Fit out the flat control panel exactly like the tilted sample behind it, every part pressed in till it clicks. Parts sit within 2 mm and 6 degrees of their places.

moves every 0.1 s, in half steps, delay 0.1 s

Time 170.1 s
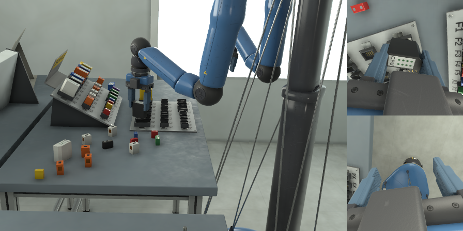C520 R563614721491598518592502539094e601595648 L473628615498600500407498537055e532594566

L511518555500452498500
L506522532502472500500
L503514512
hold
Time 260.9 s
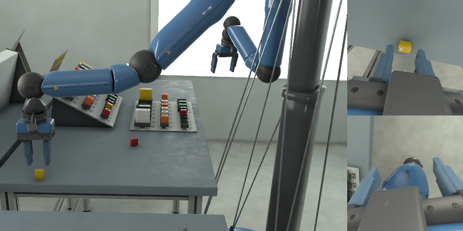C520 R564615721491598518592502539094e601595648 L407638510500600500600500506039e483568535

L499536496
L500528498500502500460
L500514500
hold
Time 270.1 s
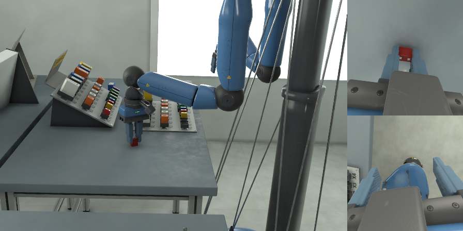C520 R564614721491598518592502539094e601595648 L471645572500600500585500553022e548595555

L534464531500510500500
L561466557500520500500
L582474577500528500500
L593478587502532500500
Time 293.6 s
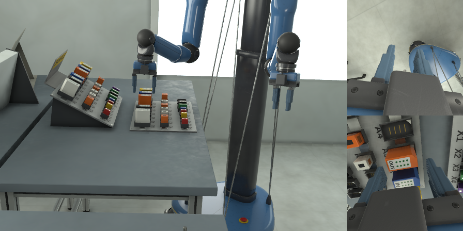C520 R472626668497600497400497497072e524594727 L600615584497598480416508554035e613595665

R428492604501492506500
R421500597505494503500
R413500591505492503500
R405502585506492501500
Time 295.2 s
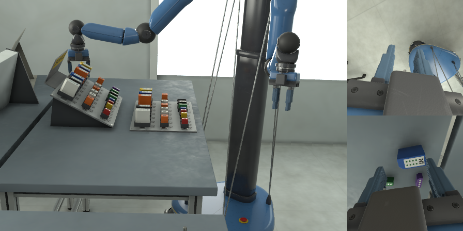C520 R390629720501600500403501475072e468570728 L600614584497598480416508554035e613595665

hold
hold
hold
R502522501
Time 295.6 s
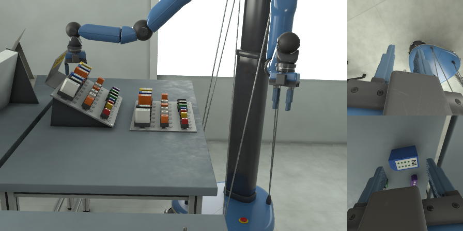C520 R389630720500600500403501474072e468570728 L600615584497598480416508554035e613595665

R502544501
R502548501
R500538500500500500460
R500522500500500502460
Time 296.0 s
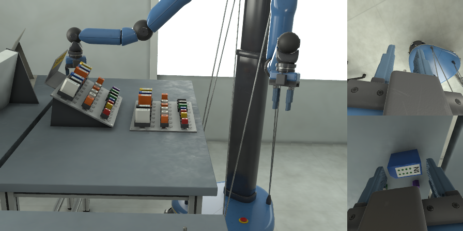C520 R389637720500600500403501474072e468570728 L600615584497598480416508554035e613595665

R502506500500500502460
hold
hold
R500498500500500500460
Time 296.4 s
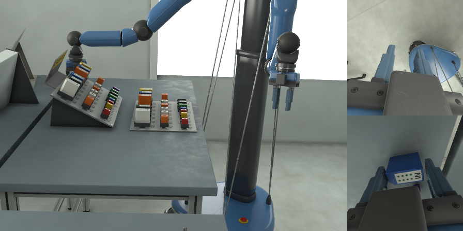C520 R389640720500600501403500474061e468570728 L600615584497598480416508554035e613595665

R498498500500500500490
R500500500500500500490
R502496501500502500490
R519480502500510500500
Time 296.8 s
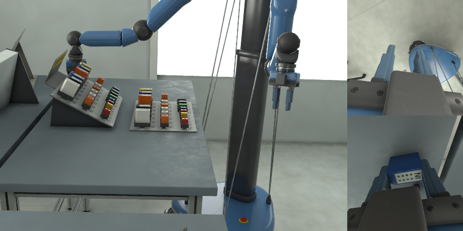C520 R389640720500600501403500474055e468570728 L600615584497598480416508554035e613595665

R537464501500522500500
R568462500500540500500
R592466498500556498500
R609472492500568498500
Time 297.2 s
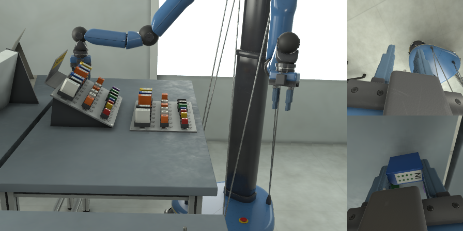C520 R397634720499600501400499491055e477577729 L600615584497598480416508554035e613595665

R614472487500576498500
R619470479499582502500
R617468472497584505500
R614468462492586510500
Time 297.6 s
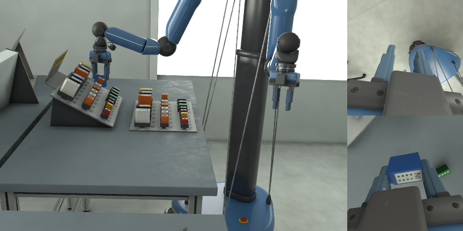C520 R421628718498600500411498546055e499589730 L600615584497598480416508554035e613595665

R613466456487590513500
R607464447484592512500
R598464439482592509500
R586476432478588501500
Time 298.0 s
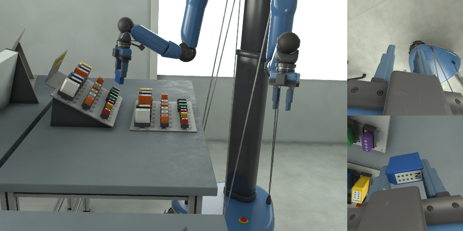C520 R448619706486599496467499594055e526595733 L600615584497598480416508554035e613595665

R575488426478586495500
R565496418479586491500
R555500413481584488500
R549500406481582488500
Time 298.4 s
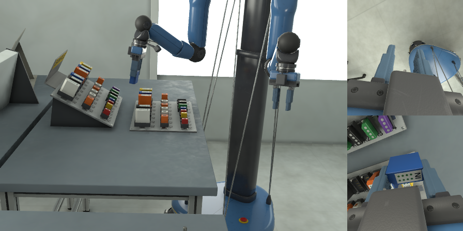C520 R462616692485598492523512597055e531595735 L600615584497598480416508554035e613595665

R543498397482582486500
R537498390484582485500
R529500384486582485500
R522504379490580484500
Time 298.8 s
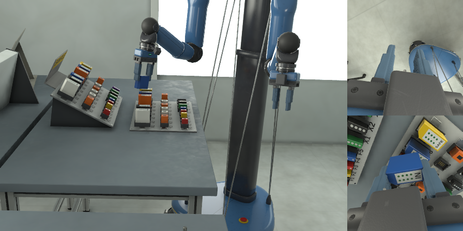C520 R472616671488599488576517563055e527595730 L600614584497598480416508554035e613595665

R513508377496576483500
R507524391504566483500
R502552421515544484500
R499564453517524486500
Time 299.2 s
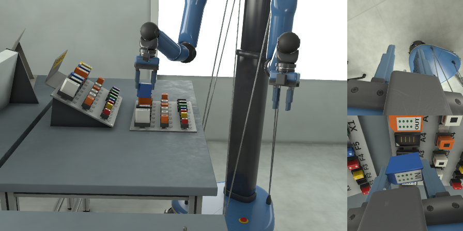C520 R475619646494600492599507512055e517592714 L600615584497598480416508554035e613595665

R499554480
R501536496
R502516501
hold
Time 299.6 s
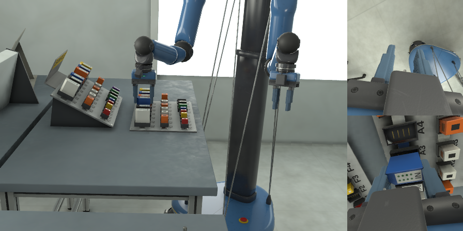C520 R475631640500600500600500502055e514589707 L600615584497598480416508554035e613595665

hold
hold
hold
R500504500
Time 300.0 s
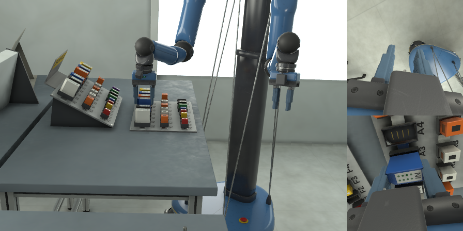C520 R475632640500600500600500502055e515589708 L600615584497598480416508554035e613595665

R500508500
R500510500
R500510500
R502512501
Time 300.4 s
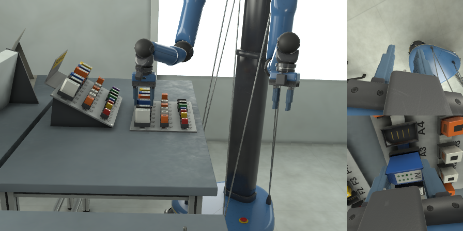C520 R475633640500600500600500502055e515589708 L600615584497598480416508554035e613595665

R500516500
R500522500
R500526500
hold
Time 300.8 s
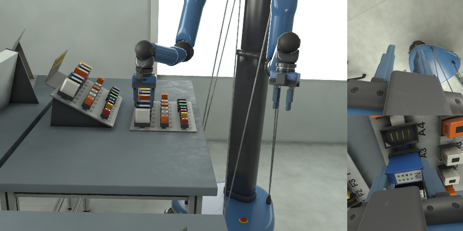C520 R475635640500600500600500502055e515589708 L601614584497598480416508554035e613595665

R500518500
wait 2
R500510500502502500510
R500502500502502500513
R500500500500500500500
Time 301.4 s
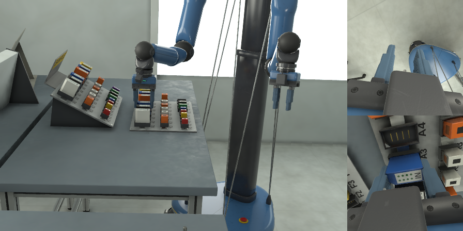C520 R475636640500600500600500502055e515590708 L601615584497598480416508554035e613595665

hold
hold
R500494502
R500472502
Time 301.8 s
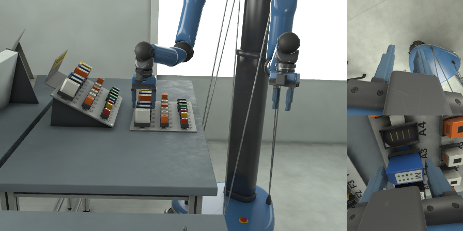C520 R475636640500600500600500502068e515590708 L600615584497598480416508554035e613595665

R496448507
R481448540499500502500
R467458578495500503484
R457474603493500506500
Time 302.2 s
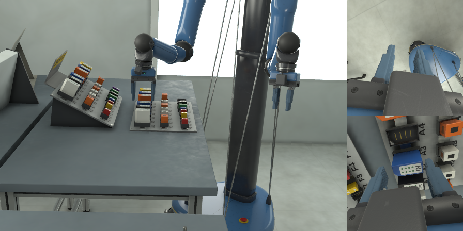C520 R473627643499600499600501502068e515590709 L600615584497598480416508554035e613595665

R451486611495500505500
R448494609497500505500
R445498606499500506500
R441500605
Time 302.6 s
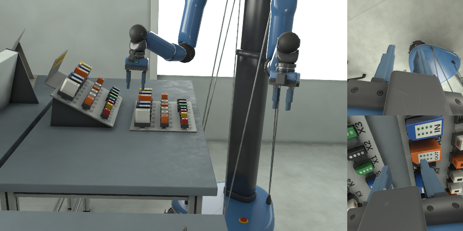C520 R463623666495600494600505501052e518593722 L600614584497598480416508554035e613595665

R439502603505500503500
R436502602
R434500600504500501500
R430500601504500501500
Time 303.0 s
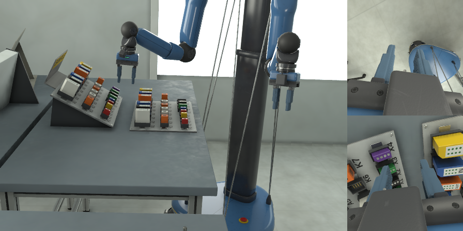C520 R450623688493600495600507501052e519594728 L600615584497598480416508554035e613595665

R427502600506500501500
R427506596505500497500
R424510593504500493500
R423518591504500493500
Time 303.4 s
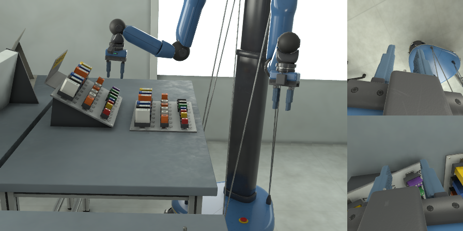C520 R435623710495600498600505502052e510593729 L600614584497598480416508554035e613595665

R421528589504500493500
R420534585
R421532581
R429530571
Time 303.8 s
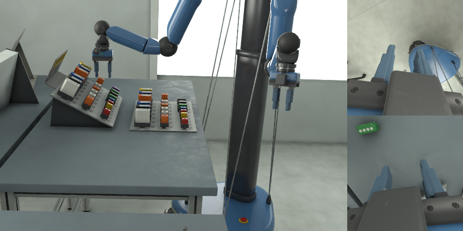C520 R418629729500600500600500502052e495588733 L600615584497598480416508554035e613595665

R440530558
R458530539500498500500
R475526523
R488516511
